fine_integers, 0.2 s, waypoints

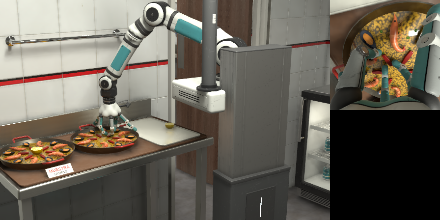R 561 327 50, 9 -6 -99, -61 78 -11, 38, tips 0 -27 146, 111 -36 131, 16 22 146, -16 22 147, -111 -36 131. Base. Camera -1373 1090 705, 85 -46 -26, -48 -88 0
56133,32692,5023,-10068,29021,-1373,3753,0,-2662,14635,11083,-3599,13113,1572,2180,14639,-1572,2171,14660,-11075,-3618,13114,0,0,0

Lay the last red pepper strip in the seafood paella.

56715,32245,6472,-9443,29262,-1407,3728,0,-2642,14636,11266,-3642,12956,1550,2171,14642,-1526,2117,14662,-11258,-3661,12957,5,1,1
